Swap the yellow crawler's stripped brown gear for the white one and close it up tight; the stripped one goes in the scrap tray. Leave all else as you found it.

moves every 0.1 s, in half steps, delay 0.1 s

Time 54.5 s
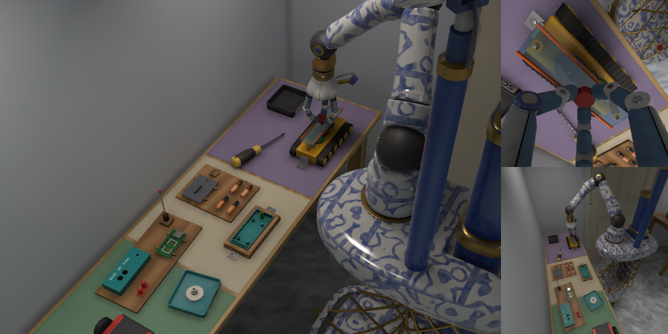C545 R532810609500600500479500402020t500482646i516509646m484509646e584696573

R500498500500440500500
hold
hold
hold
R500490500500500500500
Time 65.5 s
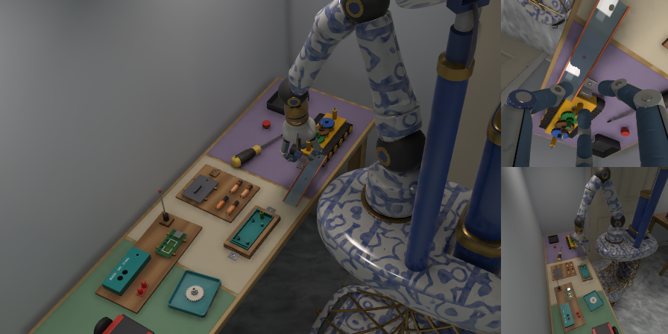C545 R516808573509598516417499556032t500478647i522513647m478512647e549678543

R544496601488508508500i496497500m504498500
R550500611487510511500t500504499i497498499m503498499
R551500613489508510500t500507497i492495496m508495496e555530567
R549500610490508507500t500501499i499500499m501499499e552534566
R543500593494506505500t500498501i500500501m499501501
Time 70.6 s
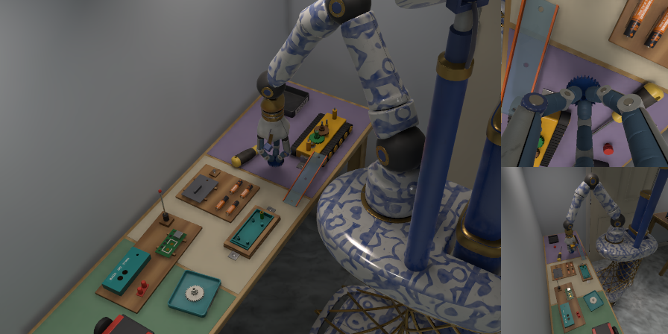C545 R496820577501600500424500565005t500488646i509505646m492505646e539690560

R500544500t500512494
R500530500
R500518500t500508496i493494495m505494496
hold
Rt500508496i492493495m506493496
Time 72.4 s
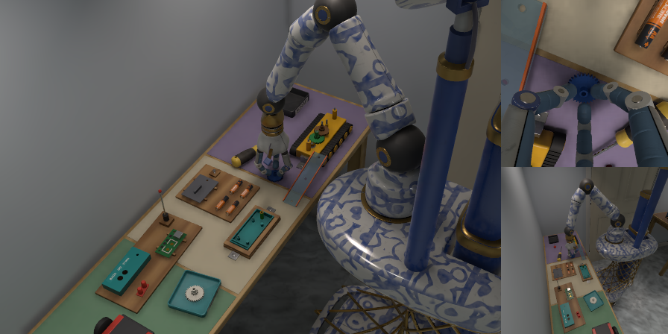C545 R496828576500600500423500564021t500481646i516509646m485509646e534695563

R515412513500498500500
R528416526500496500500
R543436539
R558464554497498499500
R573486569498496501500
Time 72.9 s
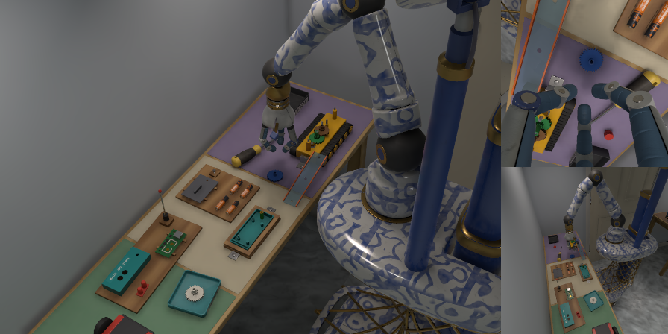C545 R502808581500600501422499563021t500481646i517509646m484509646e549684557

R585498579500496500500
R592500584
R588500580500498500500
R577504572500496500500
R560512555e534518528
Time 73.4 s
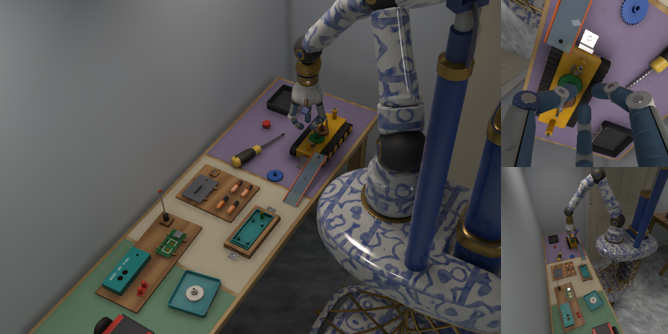C545 R523807601499600500421500561021t500481646i517509646m484509646e562685561

R537526535e520520528
R520536519
R507542505
R500538500
R499530498
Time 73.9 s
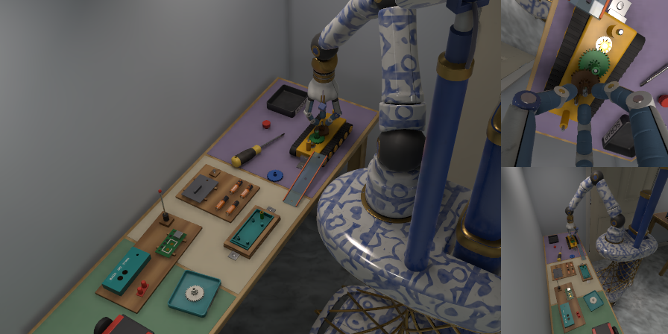C545 R533814610500600499420500560021t500481646i517509646m484509646e566690568

R500518500
R500508500
hold
hold
hold
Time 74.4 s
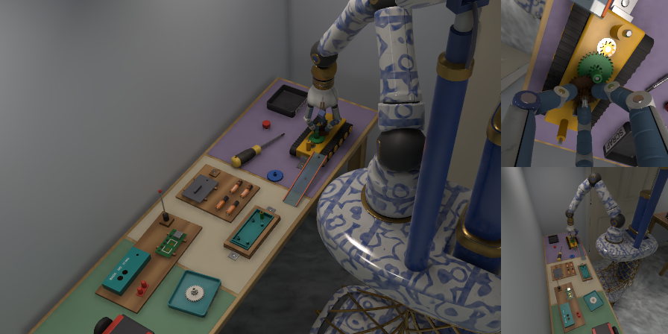C545 R532818610500600500420500560021t500481646i517509646m484509646e565692571

Rt500504500i496498500m503498500
hold
Rt500504500m504498500
Rt500504500i496498500m504498500
Rt500504500i496498500m504498500
Rt500504500i496498500m504498500
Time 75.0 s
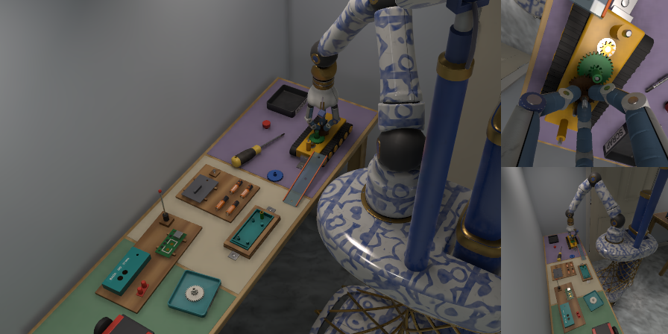C545 R532818610500600500420500560011t500487646i512507646m488506646e565692571

Rt500500501i496498500m504498500
Rt500501500i499500500m501500500
Rt500505497i494497496m505497496
Rt500510495i489494493m510494493
Rt500511494i486492491m513493492
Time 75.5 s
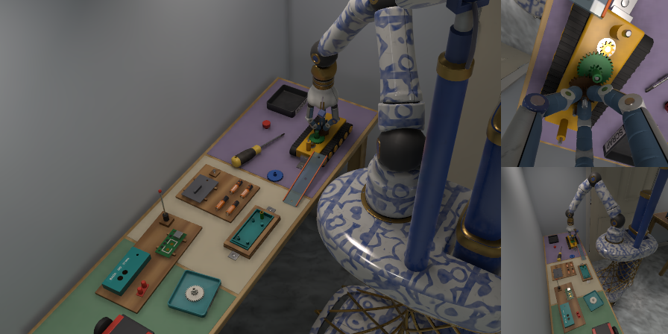C545 R532818609500600500420500560006t500489646i510506647m491505646e565692571

hold
R500494500
R500484500t500508496i489494494m510495494
R500472500t500506497i491495495m508496496
R500460500
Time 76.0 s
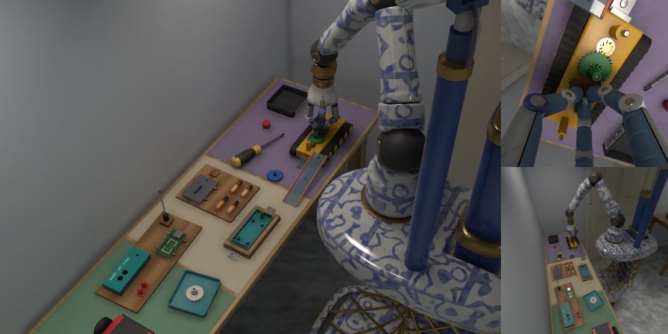C545 R532816609500600500420500560005t500489646i510506646m491505646e565691570

R501456502i490494494m509496495
R501454502t500508496i489493494m511495494
R494460514t500509495i488492493m512494493
R482472536i487492492m513494493
R466486563
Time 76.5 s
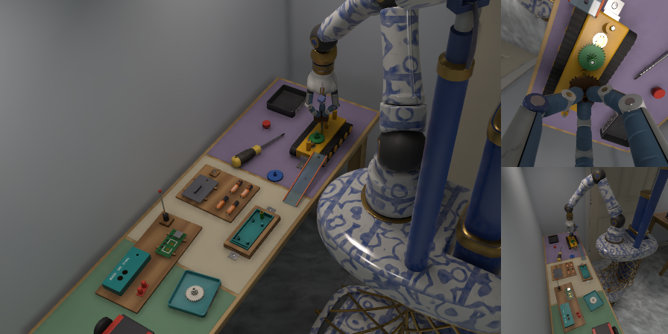C545 R532805611500600500420500560005t500490646i510506646m491504646e567687564

R453496587t500507496i489493493m510496494
R443500603t500506497i491494494m509497495
R440502614t500507496i489493493m510496494e467574569
R441510616t500509496i487492493m512495494e463586569
R442522610i487492492m512495493e454598565
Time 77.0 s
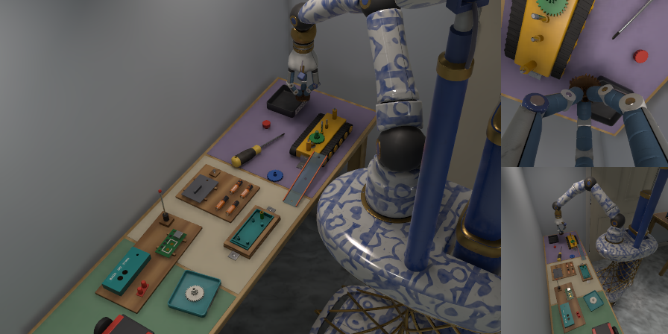C545 R519804636500600499420501560005t500490646i510506646m491504646e561699578

R451540591
R466554563i487491492
R483554537t500509495
R491542518
R496526506t500507496i489493493m510496494
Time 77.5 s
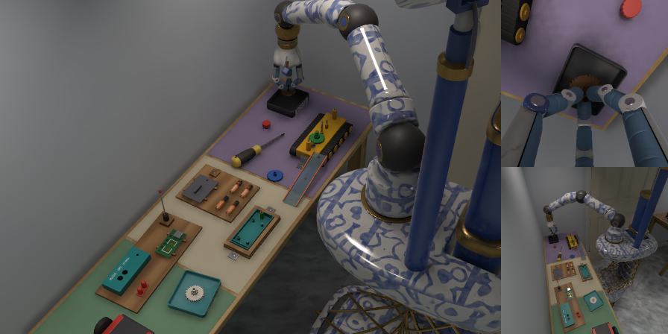C545 R509815654500600499420501560005t500490646i510505646m492505646e551722590

Rt500505498i491494495m508497496
hold
Rt500506497
hold
R502504499
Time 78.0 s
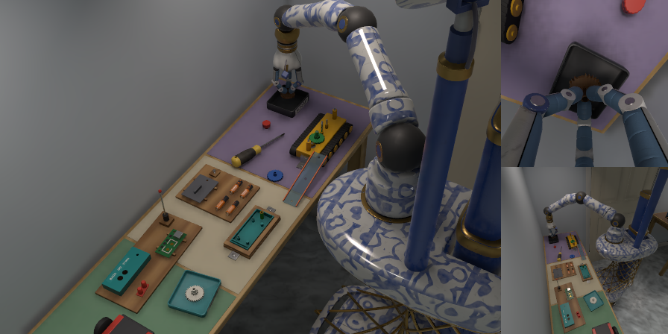C545 R509817654500600500420500560005t500489646i510505646m492505646e550724591

R504512500
R506524499
R505534497
R504536498
R500534500
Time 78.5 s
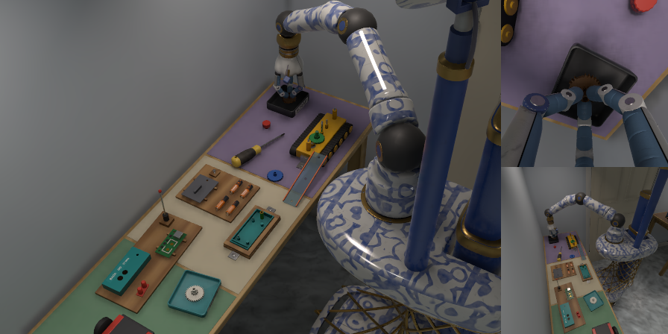C545 R510823654500600500420500560005t500489646i510505646m492505646e551726592

R500528500
R499524498
R500516500
hold
Rt500507497i489494494
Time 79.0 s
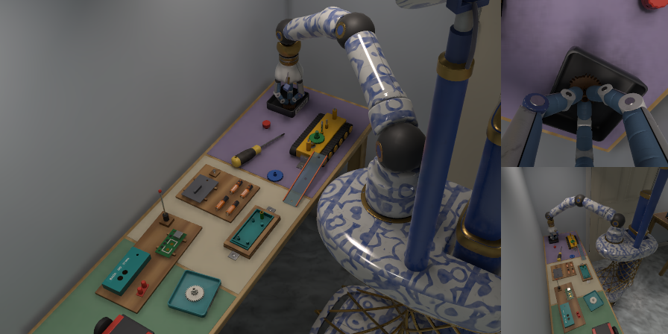C545 R510829654500600500420500560005t500489646i510505646m492505646e550730593

Rt500508496i488493493m510496495
Rt500509495i487493492m511496494
R500500500t500510495i486492492m512495493
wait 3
R500502500500498500500t500506497i491495495m507497496
R502502499t500501499i498499499m501499499
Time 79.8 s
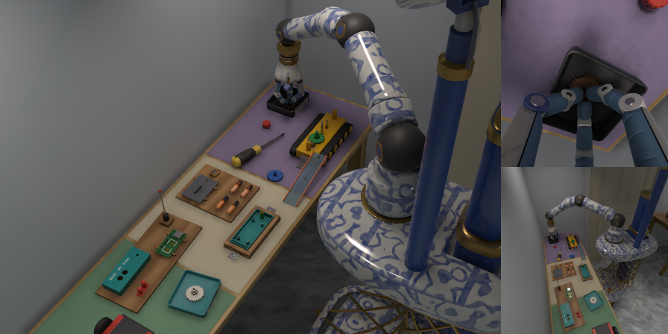C545 R510829654500600500420500560005t500490646i510505646m492505646e550730593

R502502499500498500500t500499500i501500500m499500500
R502500499500498500500t500498500i502501500m499501500
R500498500t500498500i502501500m499501500
R500496500t500498500i502501500m498502500
R500488500500502500500t500494500i505503500m494504500
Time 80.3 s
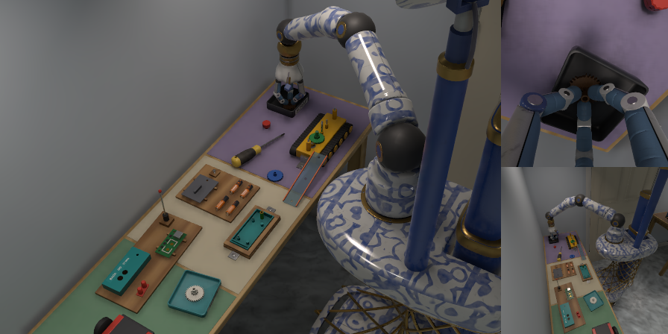C545 R510829654500600500419500558010t500487646i513506646m490505646e550729593

R500476500t500494500
R500456500m495503500
R500440500m497502501
R498422496i501501500
R495412489i500501500
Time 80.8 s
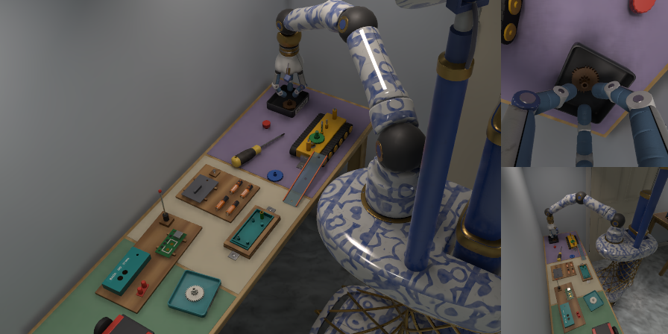C545 R510818654500600500419500559023t500481646i517509646m483510646e551724591

R488402470
R482398449
R470414421
R462438398499500498500
R457466383e499432443
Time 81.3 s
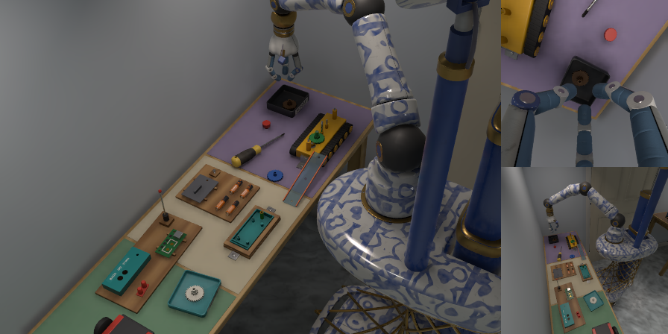C545 R505795641499600501419499559023t500481646i517510646m483510647e552706582

R455484375
R455496375
R453500372
R454500373
R454500373
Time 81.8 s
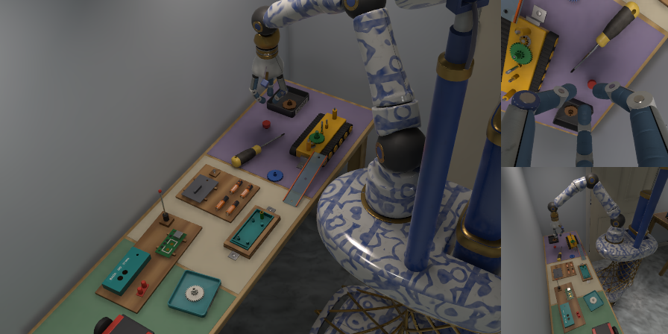C545 R493792609500600501419499559023t500481646i517510646m483510647e550691566

R454500373
R454500373
R454500373e478482460
R455500375e478488464
R454498378
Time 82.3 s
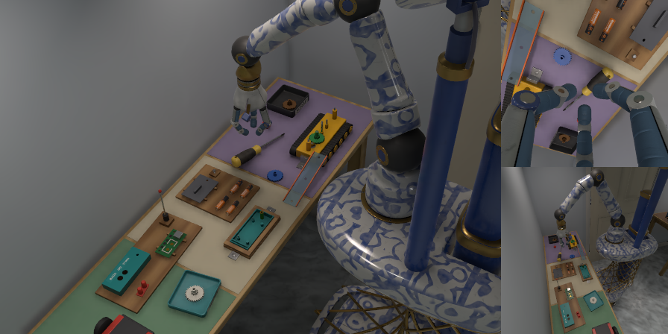C545 R481792576500600501419499559023t500481646i517510646m483510647e544683552

R452498374
R455500375
R454500378
R453500376
R453500376
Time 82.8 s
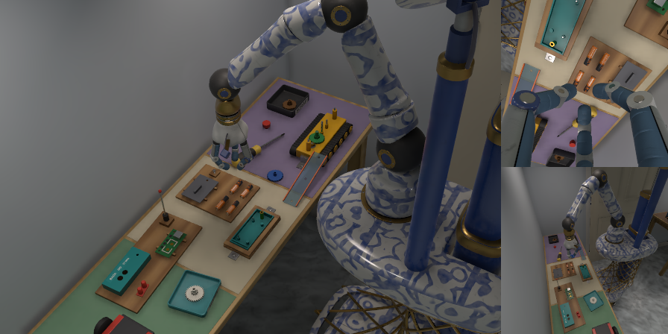C545 R469792544500600501419500559023t500481646i517510646m483510647e536682542

R455500375
R455500375e452518470
R453498376500502500500
R453500376
R455500375
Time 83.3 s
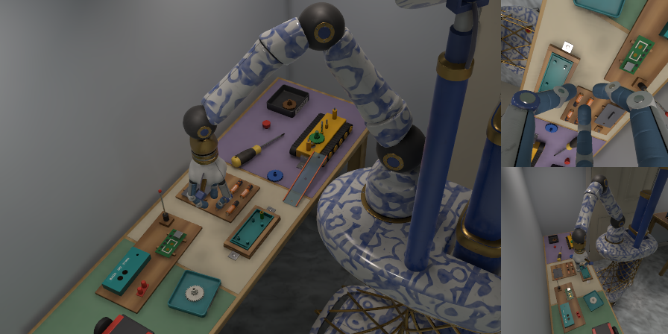C545 R457792511500600501420500560023t500481646i517510646m483510647e523686533

R455502375
R458514387
R462534398
R469562417
R478586442e446558471
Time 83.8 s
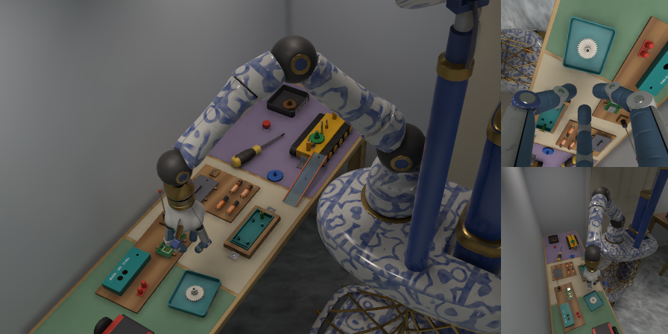C545 R446797481501600501420500560023t500481646i517510646m483510647e509695519

R489592468
R496582487
R499558498
R499536503
R501516502
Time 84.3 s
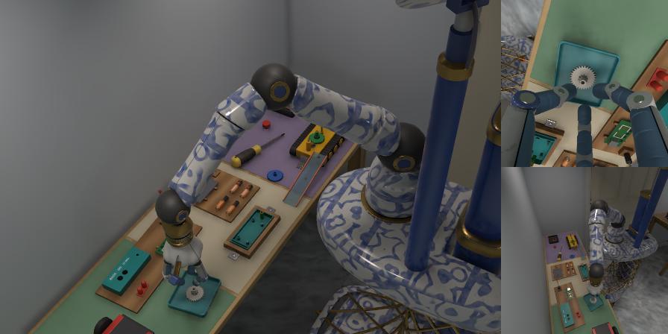C545 R443816475500600500420500560023t500481646i517510646m483510647e498707513

hold
hold
hold
R502508504
R503520507500498500500
R504536509
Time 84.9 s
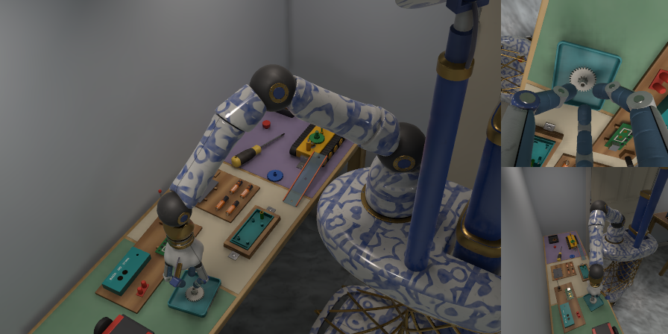C545 R443818475500600500420500560023t500481646i517510646m483510647e498708513

R503548507500498500500
R501544502
R500532500
R500514500
hold
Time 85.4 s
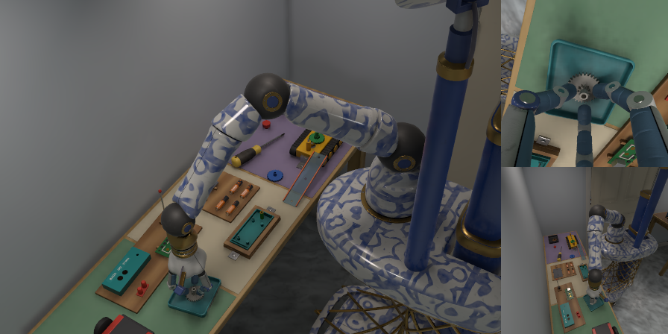C545 R444828476500600500419500559023t500481646i517510646m483510647e495713512

hold
hold
Rt500504500i496498500m504497500
hold
Rt500504500i496497500m505497500
Rt500504500i496497500m505497500
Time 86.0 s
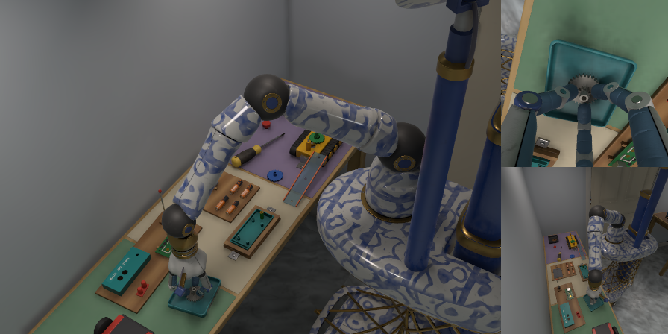C545 R444829477500600500419500559018t500483646i515509647m485508647e495713512

Rt500504500i496497500m505498500
Rt500504501i496498500m505497500
Rt500504501i495498500m505497500
Rt500501499i497498498m503498498
Rt500505496i492495495m508495494
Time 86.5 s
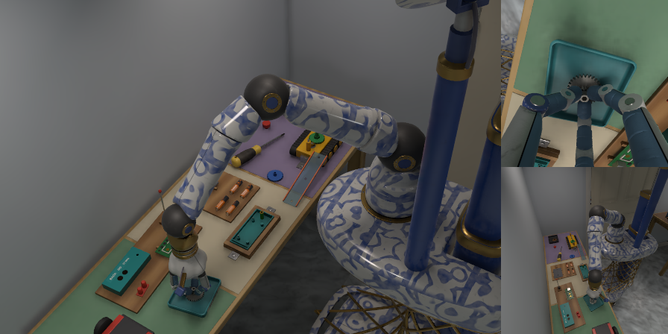C545 R444828477500600500419500559007t500488648i511506647m490505648e495713512

Rt500509494i488493492m513493491
R500494500t500511494i487493492m514493491
R500482500m512493492
R500462500
R501438502m511492493
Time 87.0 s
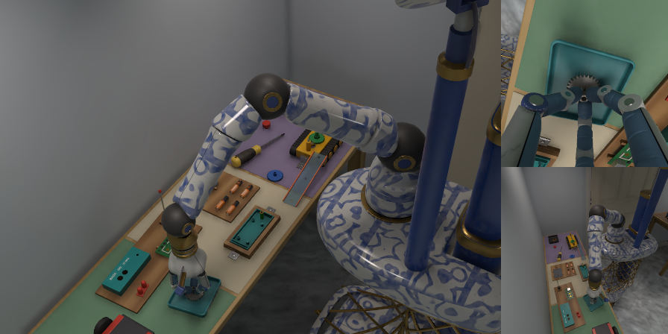C545 R444827476500600500419500559005t500488646i509505646m492505646e495712512

R502416504
R505406511e536452523
R516414523
R527440542i489492493
R542468564
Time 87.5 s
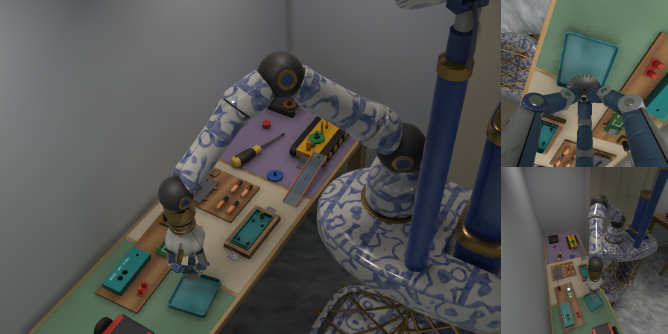C545 R445807479499600500419499559005t500488646i509506646m492505646e503701517

R558488587
R568496603
R574498611
R577500616
R577500616e567466550
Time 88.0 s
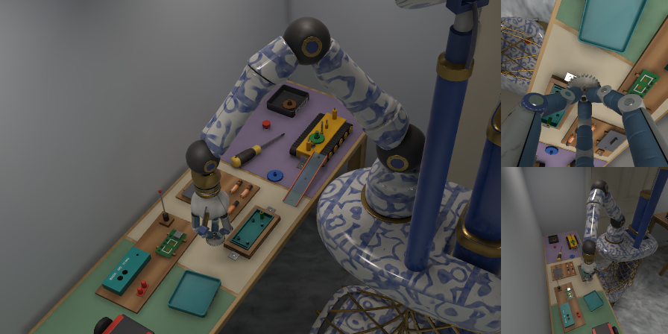C545 R460803501499600500419499559005t500488646i509505646m492505646e518688528

R576500614i489491493m510491493
R577500616
R576500614499502498500
R576498614
R577498616
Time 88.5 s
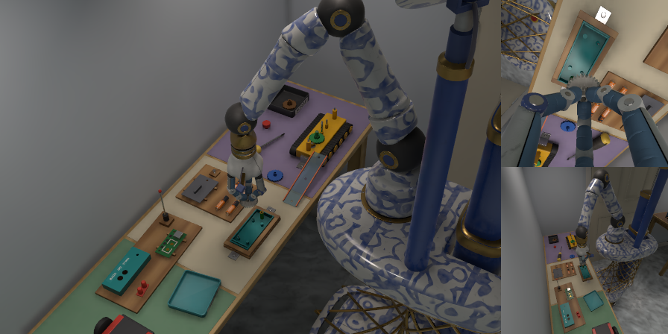C545 R480803531499600500419500559005t500488646i509505646m492504646e535681538

R576500614
R575500613
R576500614
R577500616i490491493e547502533
R574500615
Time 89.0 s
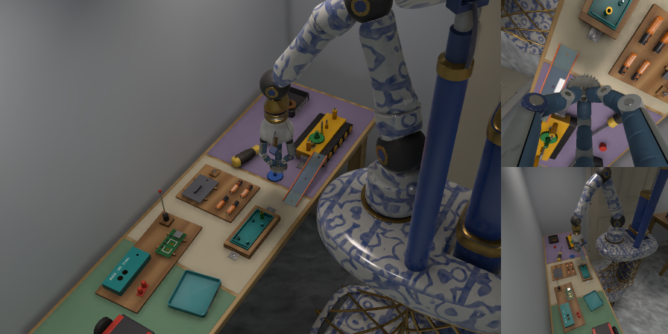C545 R501803561500600499419500559005t500488646i509505646m492504646e550678544

R574500615502500499500
R575498617
R573500614
R573500614
R563502598
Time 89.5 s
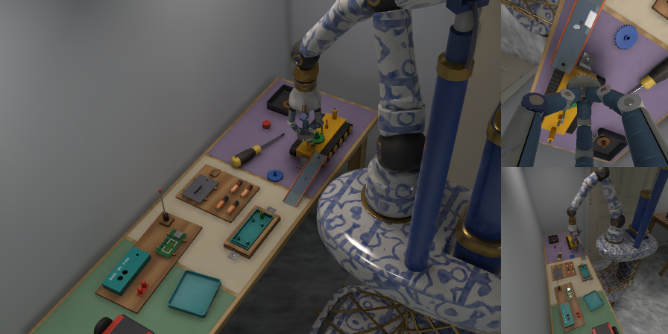C545 R521803591500600499420500559005t500488646i509505646m492504646e561681554

R554504583
R533512555e522520532
R516520528e512516525
R504518509
hold
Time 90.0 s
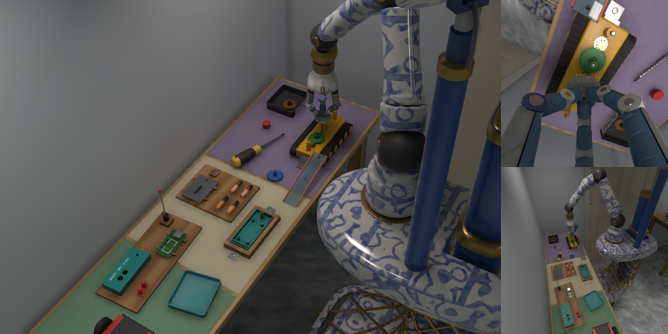C545 R533805609500600499420501559005t500488646i509505646m492504646e568686563

R499502498
hold
hold
R498500501501498502500t500511494i491491493m509491494
R496500500501492502500
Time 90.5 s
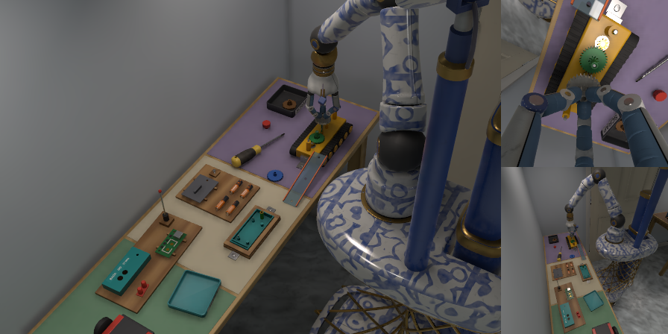C545 R533807609500600500420500559005t500488646i509505646m492504646e567686564

R496504500502490499500
R498506501
R500508500500498500500
R500510500
R500512500
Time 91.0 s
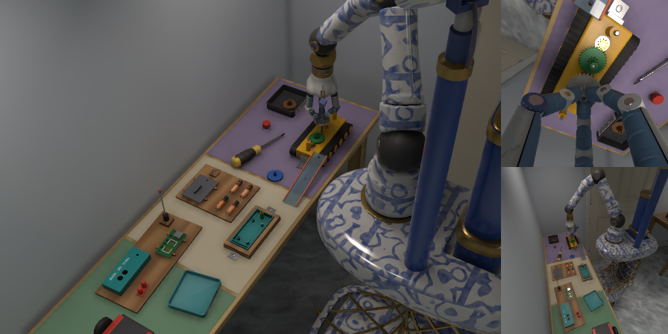C545 R532808610500600501417500555005t500488646i509504646m492504646e567687565

R500510500
R500510500
R500510500
R500510500
R500510500
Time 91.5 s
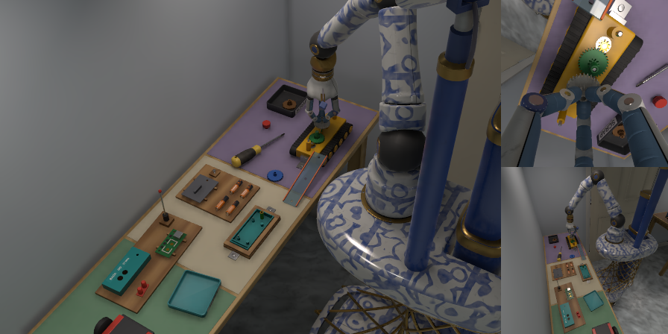C545 R532811610500600501417500555005t500488646i509504646m492504646e566688567

R499512498
R500512500
R500510500
R500510500
R500510500
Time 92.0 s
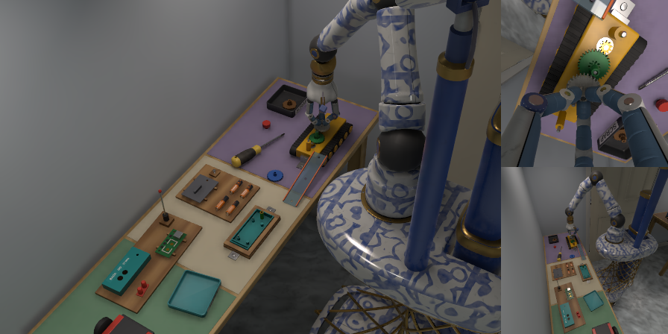C545 R532814610500600501417500555005t500488646i509504646m492504646e566690568

R500510500
R500510500t500512493i492491494m509492494
R500512500
R500512500
R500510500
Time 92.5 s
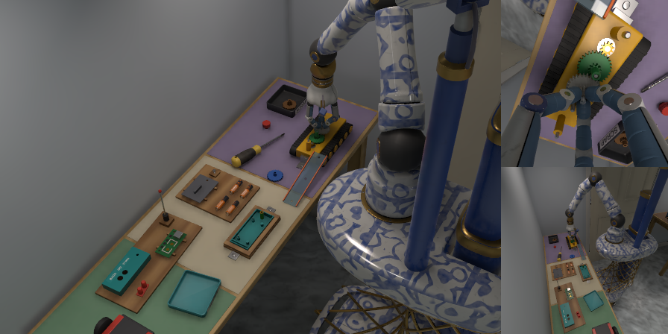C545 R532817610500600501417500555005t500488646i510504646m492504646e565691570

R499506498
R499504498
hold
R500500500
hold
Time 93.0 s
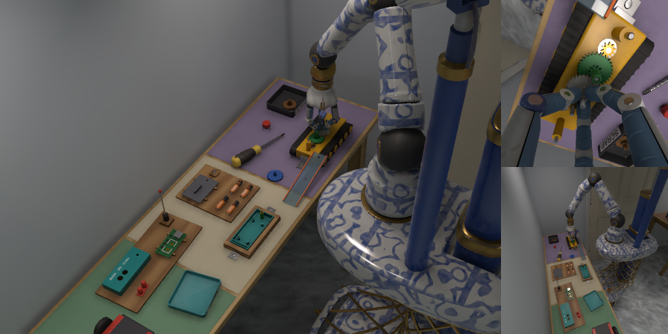C545 R532818610500600501417500555005t500488646i510503646m492504646e564692571

hold
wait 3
Rt500509496i494495496m506494496
R500500500500498500500t500503499i498498499m502498499
R500500500500496500500t500499500i501500500m499500500
Rt500499500i501500500m499501500
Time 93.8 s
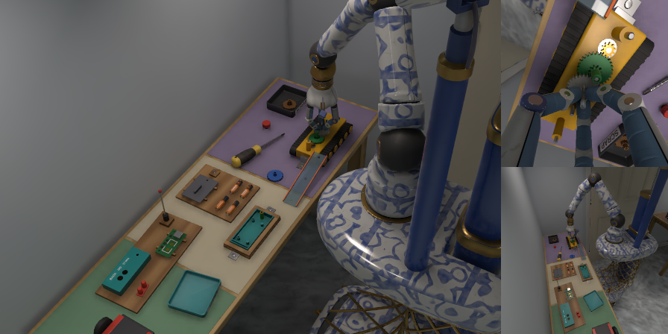C545 R532818610500600501416500555006t500487646i510504646m491504646e565692571

R500498500t500498500i502501500m498501500
R500496500500502500500m498501500
R500486500t500498499
R499476498t500499500i502501500m497502500
R497458499i502502500m497502500
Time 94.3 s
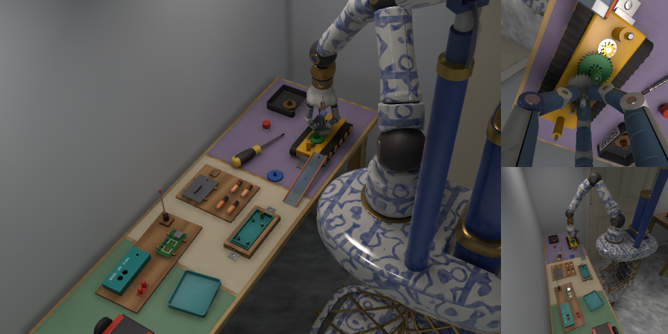C545 R532817610500600501416500555011t500484646i512505646m489505646e565691570

R494448496i502502500m497502500
R477456480
R458474458i501501500m499501500
R432488438m500501500
R418496422
